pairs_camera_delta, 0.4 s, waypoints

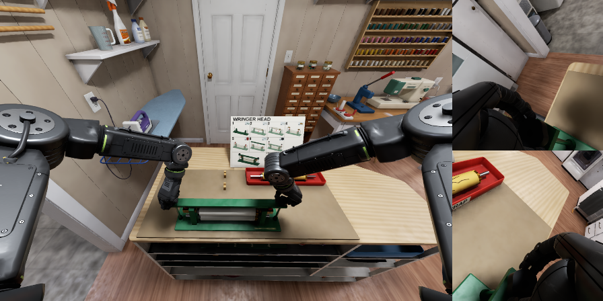R 212 184 559, -15 75 64, 99 12 9, 32, tips 14 17 104, 20 61 105, 5 61 105, -8 36 47, -18 35 42. L -198 182 561, 7 67 74, 47 -67 57, 31, tips 12 -17 104, 20 -62 105, 5 -61 105, -9 -36 47, -18 -35 43. Base. Camera 668, 0 -76 -65

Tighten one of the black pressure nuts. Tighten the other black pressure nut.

R: position x=-1 y=+0 z=+0 rotation rx=-0.1 ry=-25.1 rz=-21.3 grip=+6 thumb thumb_x=+0 thumb_y=-2 thumb_z=+0 index index_x=+0 index_y=+3 index_z=+0 middle middle_x=+0 middle_y=+3 middle_z=+0 ring ring_x=+0 ring_y=+0 ring_z=+0 little little_x=+0 little_y=+0 little_z=+0 | L: position x=+0 y=+1 z=+0 rotation rx=+0.1 ry=-24.9 rz=-21.1 grip=+7 thumb thumb_x=+0 thumb_y=+4 thumb_z=+0 index index_x=+0 index_y=-3 index_z=+0 middle middle_x=+0 middle_y=-3 middle_z=+0 ring ring_x=+0 ring_y=+1 ring_z=+0 little little_x=+0 little_y=+0 little_z=+0 | base forward=+0 left=+0 turn_left=+0.0
